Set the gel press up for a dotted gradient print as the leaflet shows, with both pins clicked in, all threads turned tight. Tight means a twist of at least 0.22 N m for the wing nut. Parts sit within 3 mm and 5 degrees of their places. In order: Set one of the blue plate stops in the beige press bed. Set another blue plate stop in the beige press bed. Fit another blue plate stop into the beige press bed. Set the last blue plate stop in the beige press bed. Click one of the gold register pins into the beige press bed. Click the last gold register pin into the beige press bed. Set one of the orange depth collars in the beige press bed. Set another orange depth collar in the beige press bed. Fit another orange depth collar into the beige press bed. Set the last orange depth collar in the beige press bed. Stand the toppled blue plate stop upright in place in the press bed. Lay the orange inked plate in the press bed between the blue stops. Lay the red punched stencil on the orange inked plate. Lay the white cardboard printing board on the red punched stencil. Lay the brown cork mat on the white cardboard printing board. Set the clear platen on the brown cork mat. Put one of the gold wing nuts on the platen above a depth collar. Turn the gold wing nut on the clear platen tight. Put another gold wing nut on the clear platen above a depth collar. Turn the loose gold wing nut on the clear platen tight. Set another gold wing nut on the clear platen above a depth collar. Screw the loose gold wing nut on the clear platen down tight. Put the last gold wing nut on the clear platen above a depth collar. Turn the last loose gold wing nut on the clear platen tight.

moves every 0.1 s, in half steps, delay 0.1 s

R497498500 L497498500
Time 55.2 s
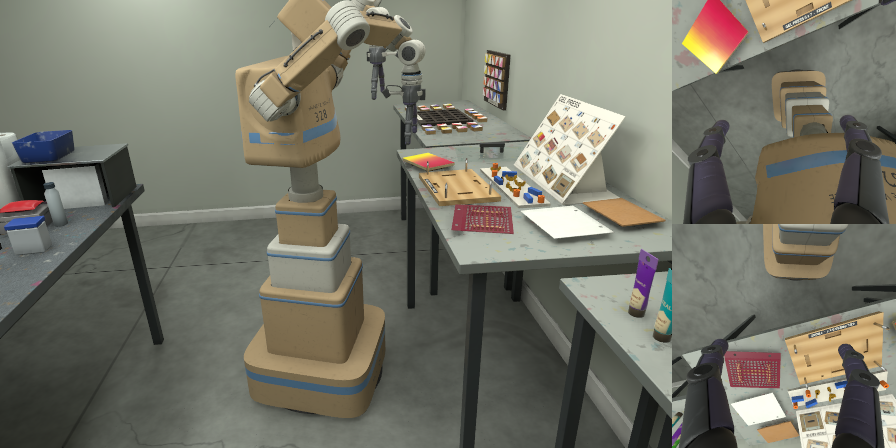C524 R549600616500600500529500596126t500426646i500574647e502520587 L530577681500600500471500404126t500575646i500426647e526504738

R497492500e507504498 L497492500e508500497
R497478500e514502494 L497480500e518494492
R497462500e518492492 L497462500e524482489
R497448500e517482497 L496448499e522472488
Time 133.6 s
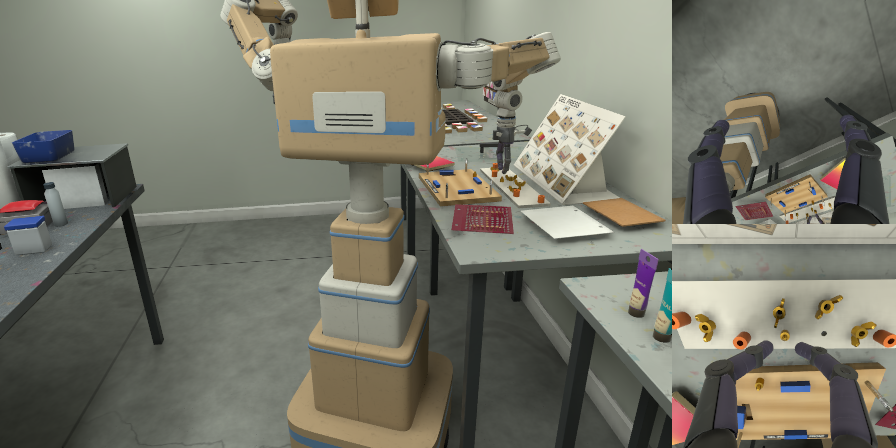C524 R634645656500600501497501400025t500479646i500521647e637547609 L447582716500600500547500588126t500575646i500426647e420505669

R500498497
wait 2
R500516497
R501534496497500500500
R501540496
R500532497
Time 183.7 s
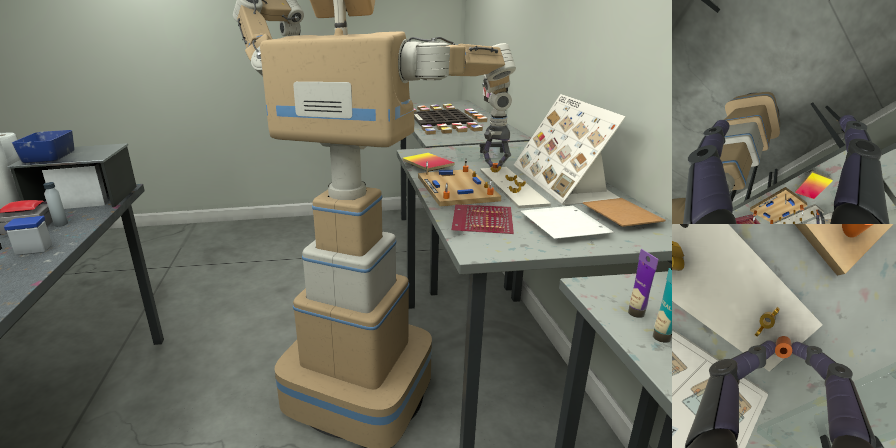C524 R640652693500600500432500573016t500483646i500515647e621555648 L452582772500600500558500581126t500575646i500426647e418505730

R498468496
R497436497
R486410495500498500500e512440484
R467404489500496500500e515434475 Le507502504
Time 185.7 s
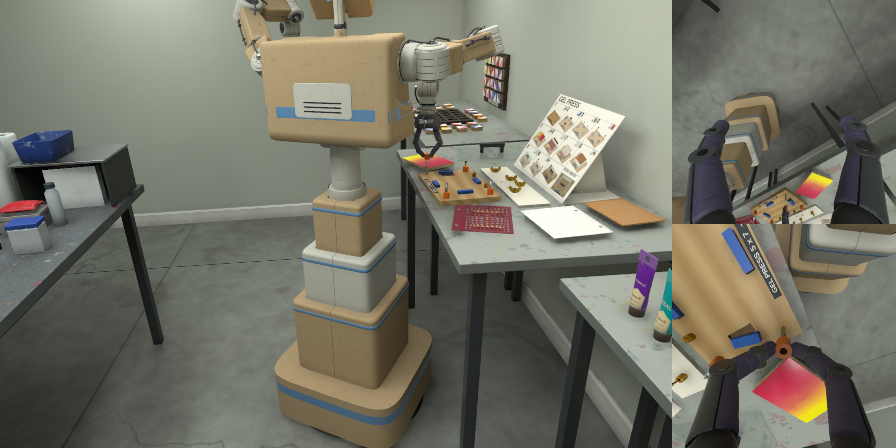C524 R573634680500600501411500545014t500484645i500514646e614541656 L452582773500600500558500581126t500575646i500426647e419505729

hold
hold
R501498499
hold
hold
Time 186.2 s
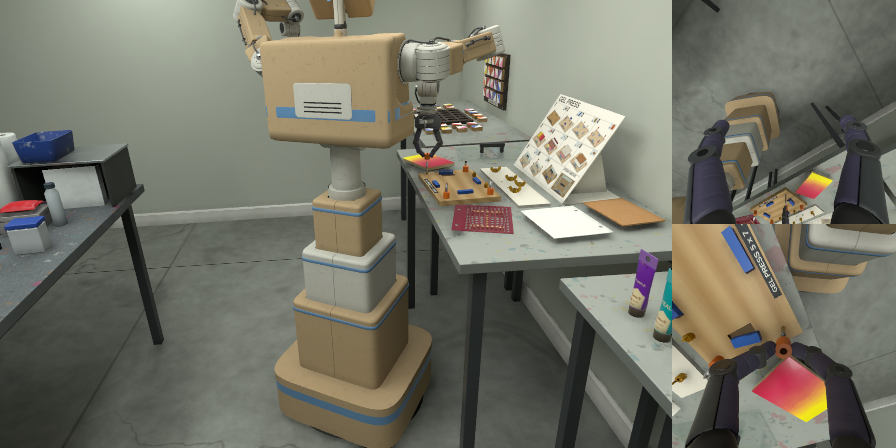C524 R573634680500600501411499545014t500484645i500514646e614541656 L452582772500600500558500581126t500575646i500426647e418506729

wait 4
R501506496
R501512493499500501500
R501514493
R501514496
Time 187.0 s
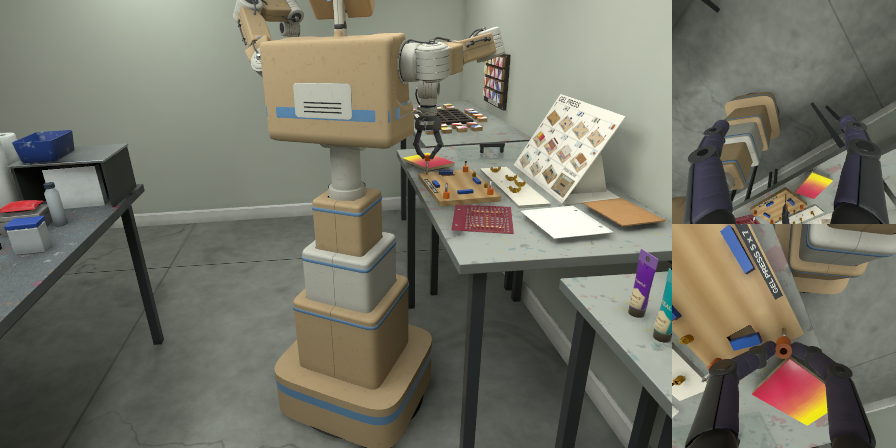C524 R573636680499600500410499545014t500484645i500514646e615543656 L452582772500600500558500581126t500575646i500426647e418506729

R500522497
R500528497
R500534497
R503536497
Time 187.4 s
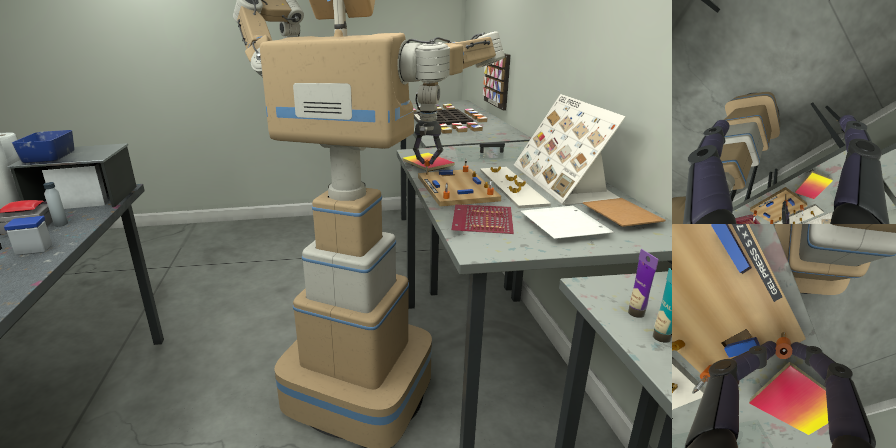C524 R573641680499600500410499545014t500484645i500514646e615546656 L452582772500600500558500581126t500575646i500426647e418506729

R501534496
R501530496
R501518496
hold
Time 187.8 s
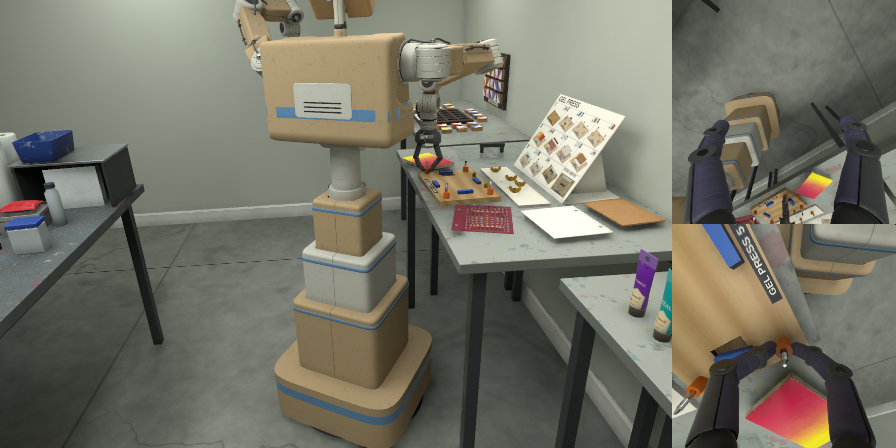C524 R573649680499600500411499545014t500485645i500515646e614552657 L452582772500600500558500581126t500575646i500426647e418505729

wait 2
Rt500504499i500493498
Rt500499500i500499500
Rt500498500i500502500
R500498497t500496500i500504500
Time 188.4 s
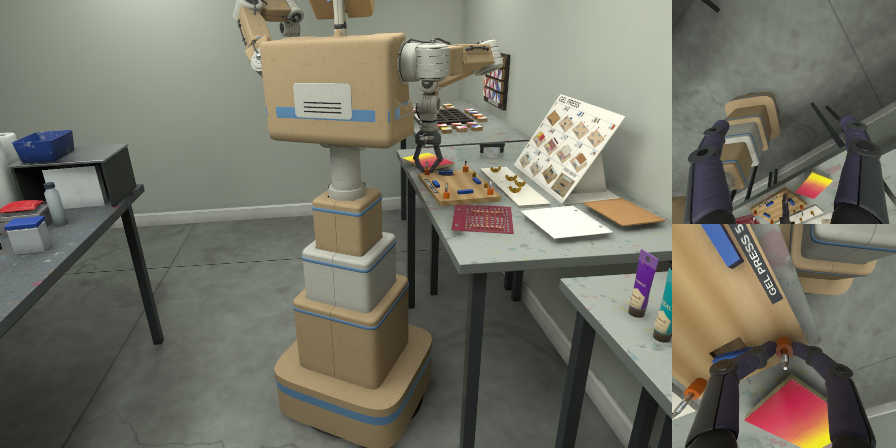C524 R573649680499600500411499545015t500484645i500516647e614552657 L452582772500600500558500581126t500575646i500426647e418505729

Rt500494500i500506499
Ri500506500
hold
hold
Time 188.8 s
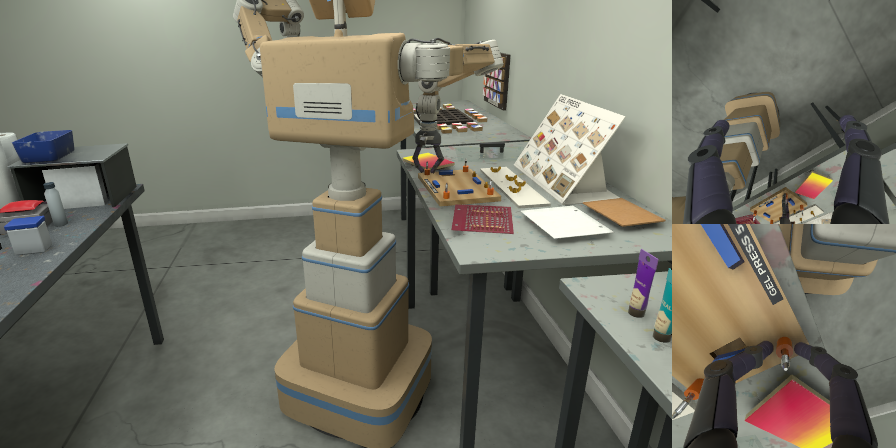C524 R573649680499600500411499545026t500478645i500521646e614552657 L452582772500600500558500581126t500575646i500426647e418505729

R500484497t500499500i500501500
R500458497e499468501
R501436496500498500500e504448498
R501424496501494499500
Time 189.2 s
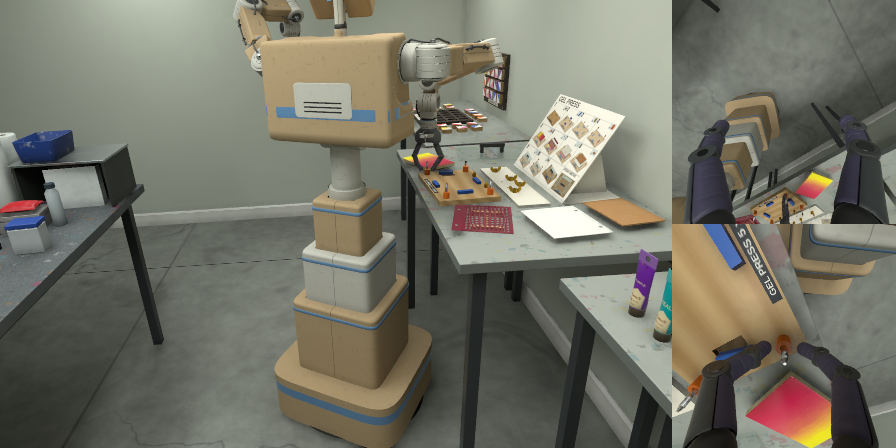C524 R573646680499600500411499545030t500477645i500523646e614550657 L452582772500600500558500581126t500575646i500426647e418505730

R503438494501484499500
R504460496500472500500
R505482494499464499500 L501496496
R507490495500462500500
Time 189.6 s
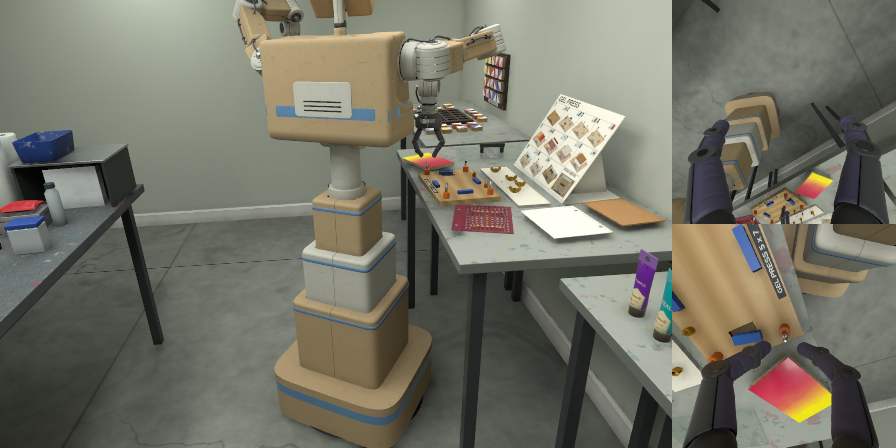C524 R573634679500600501406499535030t500477645i500523646e615540655 L452582772500600500558500581126t500575646i500426647e418505730

R504494496500460500500
R505496494500460500500
R505496494500460500500
R505498494500462500500
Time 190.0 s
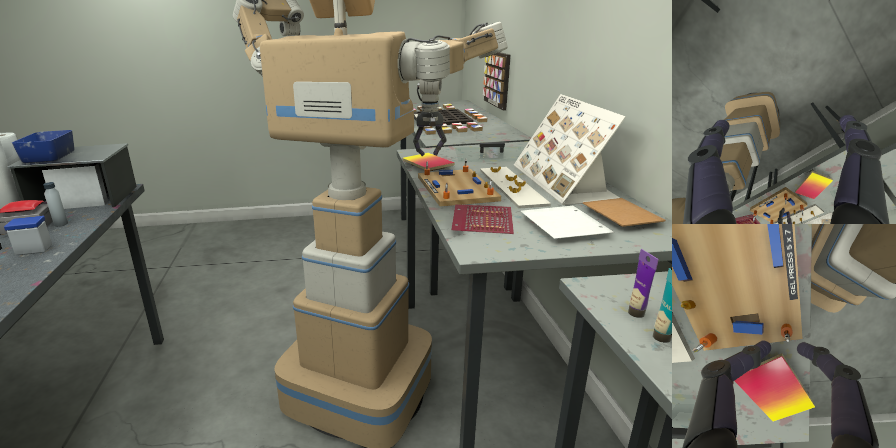C524 R575632679500600501400500507030t500477645i500523646e616539654 L452582772500600500558500581126t500575646i500426647e418505730

R505498494500460500500
R505498494501460499500
R505496494501460499500
R505498494500462500500e499490499
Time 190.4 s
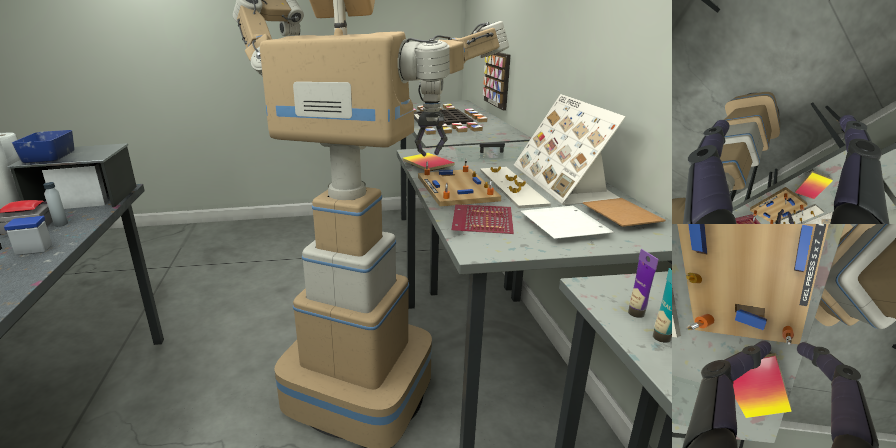C524 R576632678500600501402500478030t500477645i500523646e616539653 L452582772500600500558500581126t500575646i500426647e418505730

R506498497500462500500
R506498497500460500500
R505498494500460500500
R505498494500460500500
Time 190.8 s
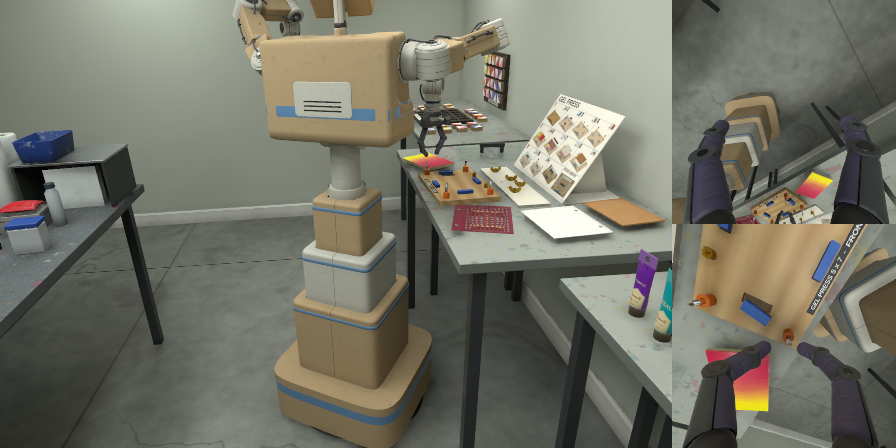C524 R577632678500600501412500452030t500477645i500523646e617537653 L452582772500600500558500581126t500575646i500426647e418505730

R505498494501460499500
R505498494501460499500
R505498494500460500500
R505498494500462500500
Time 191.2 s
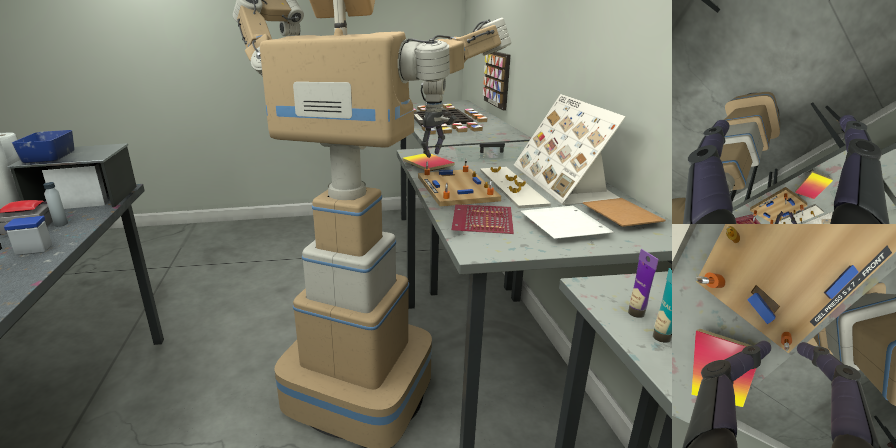C524 R578632677500600501429501429030t500477645i500523646e617537652 L452582772500600500558500581126t500575646i500426647e418505730

R505498494500462500500
R505498494500460500500
R505498494500460500500
R505498494500460500500
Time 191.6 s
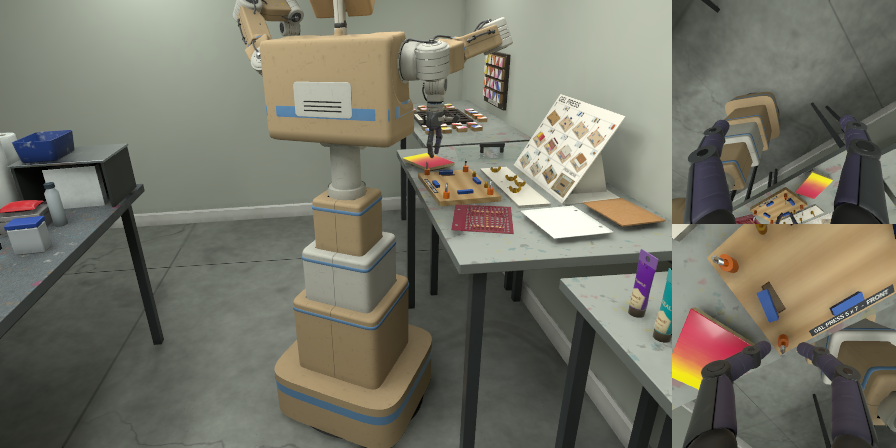C524 R579632677500600500452500412030t500477645i500523646e618536651 L452582772500600500558500581126t500575646i500426647e418505730

R505498494501462499500
R505498494501460499500e499492499
R504496496500460500500
R504496496500460500500
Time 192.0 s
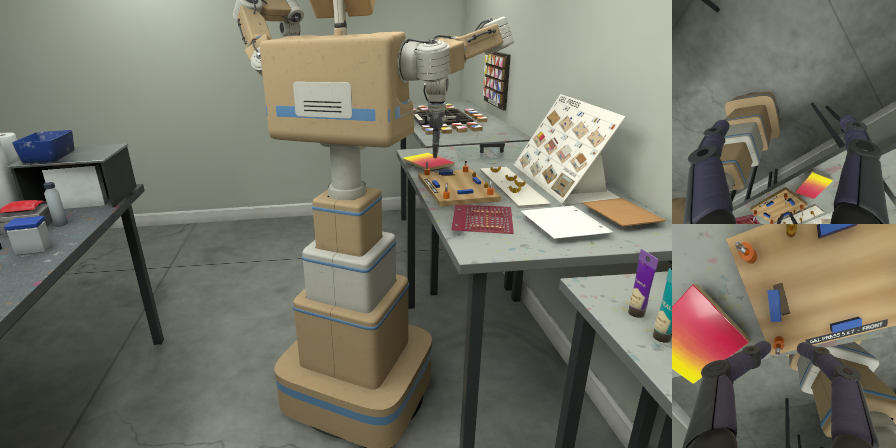C524 R580632676500600501479501402030t500477645i500523646e618536650 L452582772500600500558500581126t500575646i500426647e418505730

R505498494500462500500
R505500494500460500500
R505498494500460500500
R505496494500462500500
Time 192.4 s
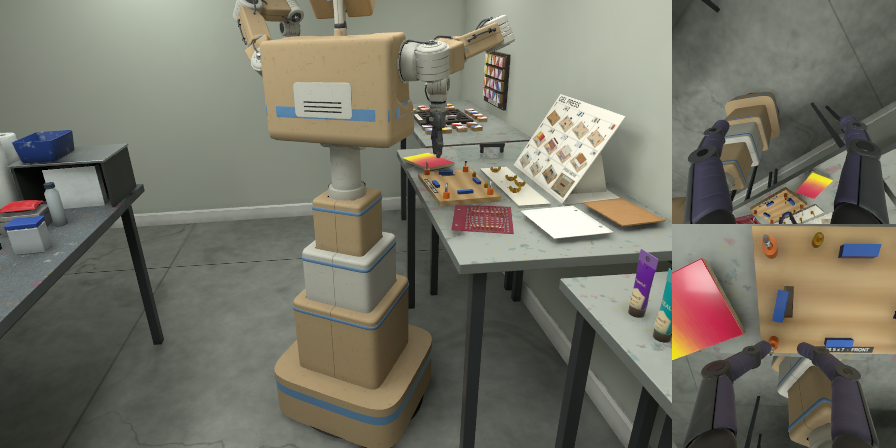C524 R581632676500600500507500400030t500477645i500523646e619535650 L452582772500600500558500581126t500575646i500426647e418505729

R505498494500462500500
R504498496500460500500
R504498496501460501500
R505498494501460501500
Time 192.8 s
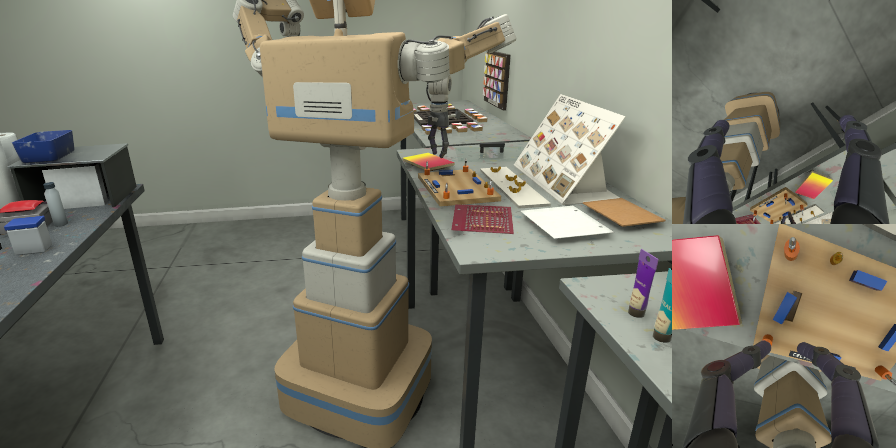C524 R582632675500600500535500406030t500477645i500523646e619534649 L452582772500600500558500581126t500575646i500426647e418505729

R505498494501460499500e503492497
R505498494501462499500e496490502
R504498496500464500500
R504498496500466500500
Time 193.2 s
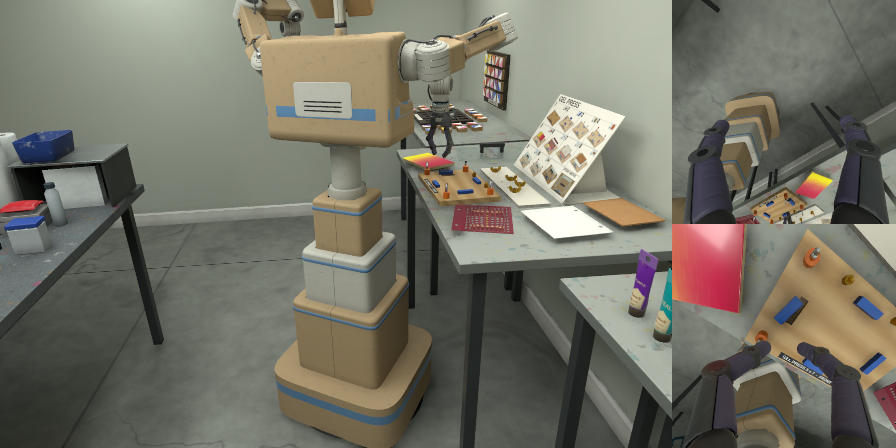C524 R583632674500600501560501420030t500477645i500523646e620533648 L452582772500600500558500581126t500575646i500426647e418505730

R504498496500476500500
R503498497500488500500
hold
hold
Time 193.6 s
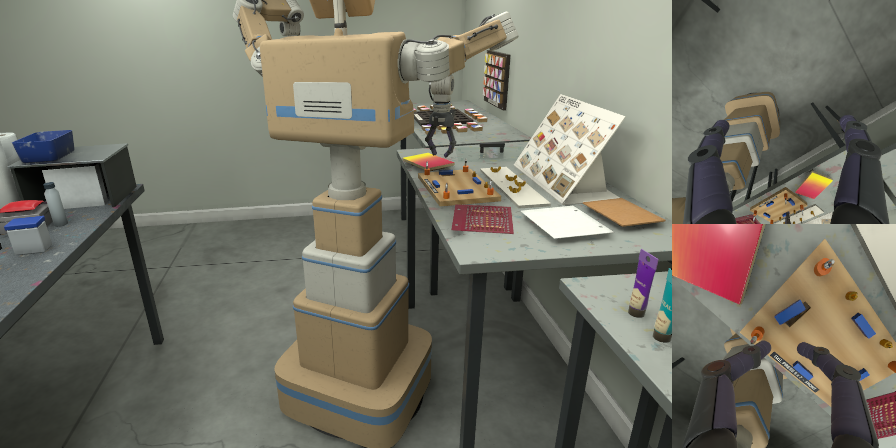C524 R584632674500600501573501432030t500477645i500523646e620533647 L452582772500600500558500581126t500575646i500426647e418505730

hold
B500496505
B501486519
R501498496 B501474536
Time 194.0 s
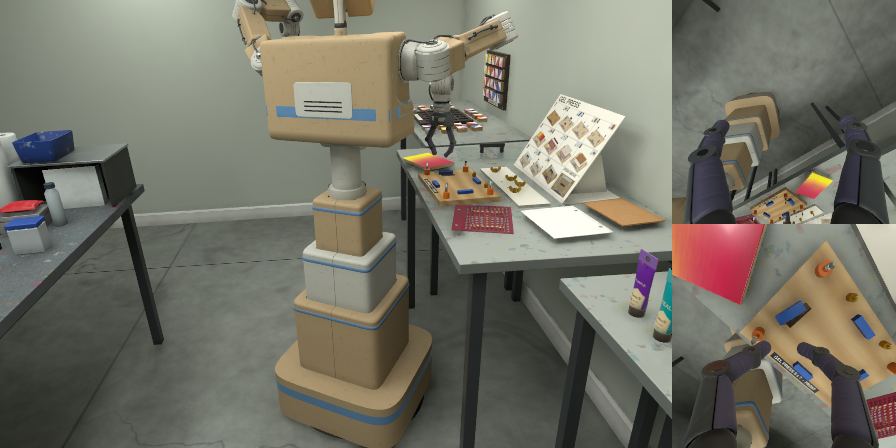C524 R584632675500600500574501432030t500477645i500523646e620533648 L451582772500600500558500582126t500575646i500426647e418505729

B502467546
B501470541
B501480527
hold
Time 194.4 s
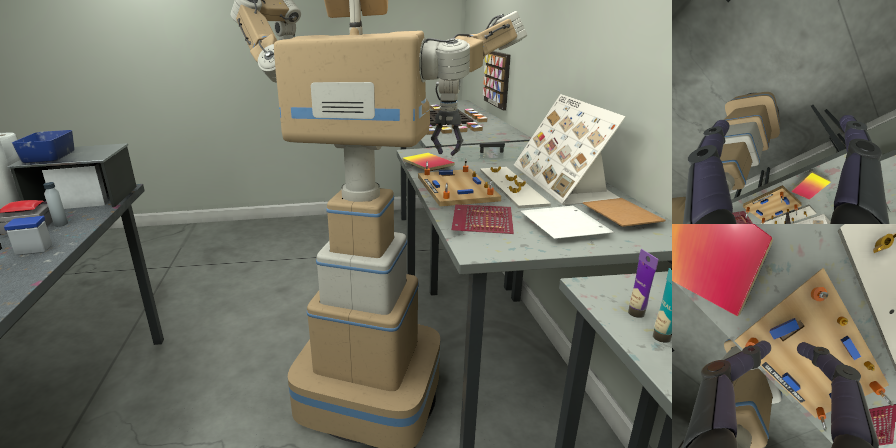C524 R591633679499600501581501441030t500477645i500523646e629533656 L448581759500600500548500588126t500575646i500426647e419505715

hold
hold
hold
hold
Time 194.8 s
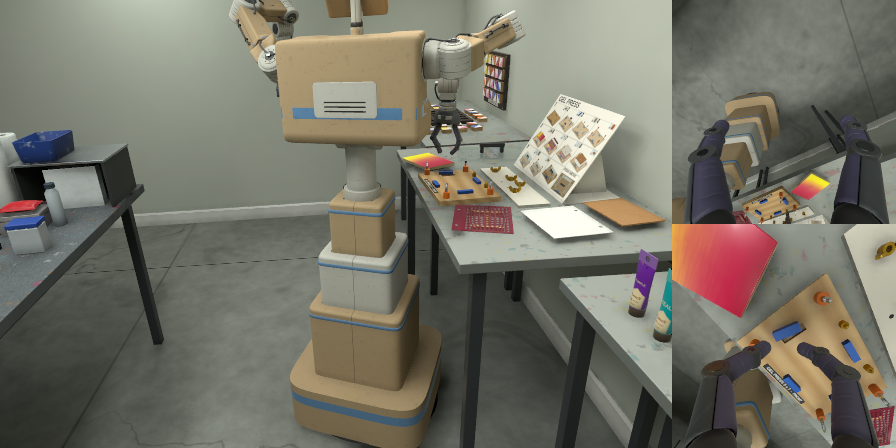C524 R590632680500600500581500442030t500477645i500523646e630533658 L446582760500600500547500588126t500575646i500426647e419505712

hold
hold
hold
R500500497500488500500t500493500i500507500
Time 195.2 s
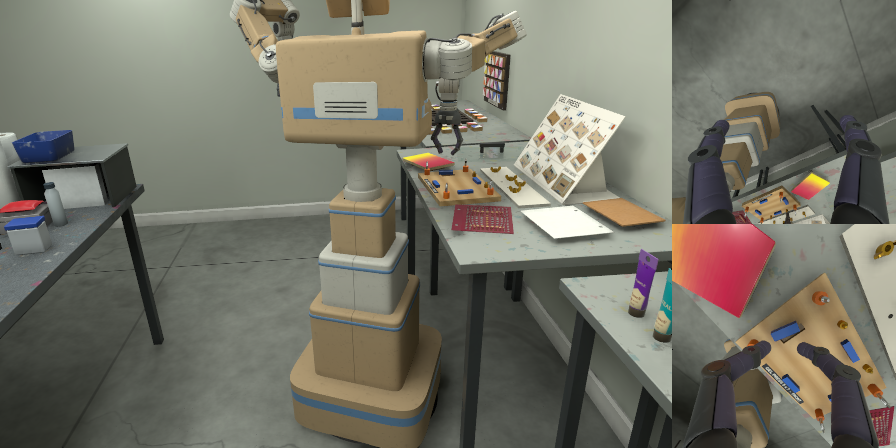C524 R590632680499600500581501442030t500477645i500523646e630533658 L447582759500600500547500588126t500575646i500426647e419505712

R498500496500478500500t500484500i500515500
R500502494500470500500
R500502494500470500500t500490500i500510500
R500502494500472500500
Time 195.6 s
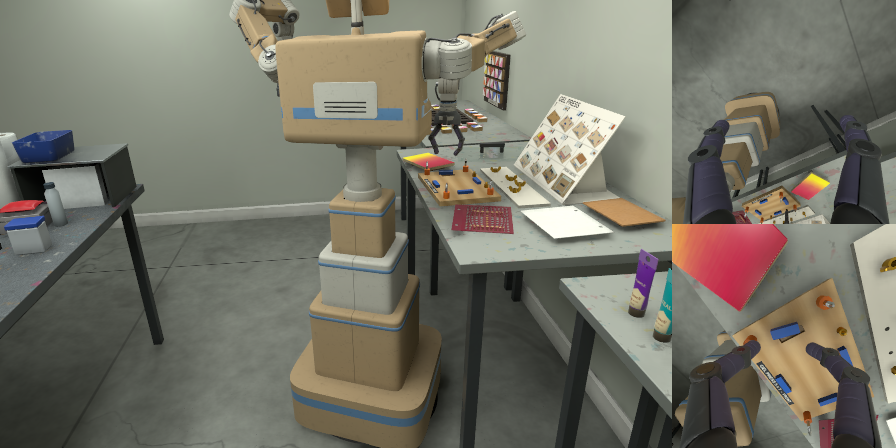C524 R590633679499600500590501455056t500463646i500535647e630533658 L447582759500600500547500588126t500575646i500426647e419505712

R498502496500476500500
R500500497
hold
hold
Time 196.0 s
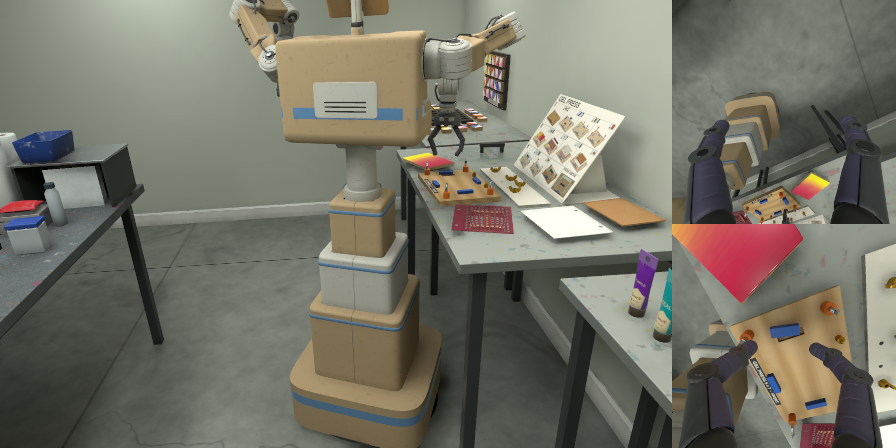C524 R590634679499600500595500468061t500461646i500538647e630534658 L446582759500600500547500588126t500575646i500426647e419505712

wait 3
R501506499487498505500
R501516501473498508500
R501520501465500511500
R501520501464500513500
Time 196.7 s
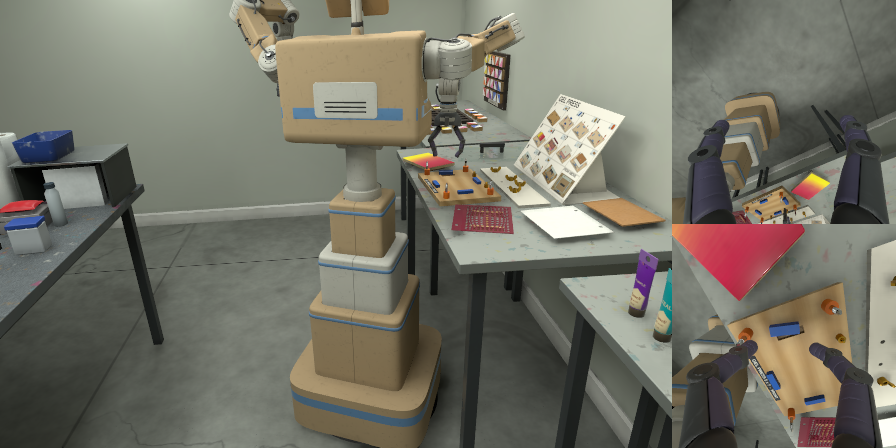C524 R590635679497600491595500468061t500461646i500538647e629535660 L446582759500600500547500588126t500575646i500426647e419505712

R503522500461500513500
R503524500462500511500
R500528500468500511500
R500534500475500509500
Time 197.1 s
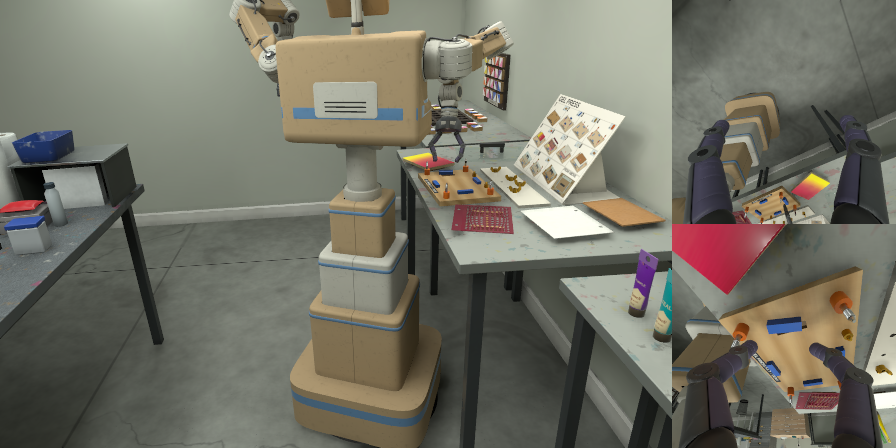C524 R590640679488593464595500468061t500461646i500538647e622541667 L447582759500600500547500588126t500575646i500426647e419505712

R501536499485500505500
R501536499
R501528496e490530505
R501520496e496526502
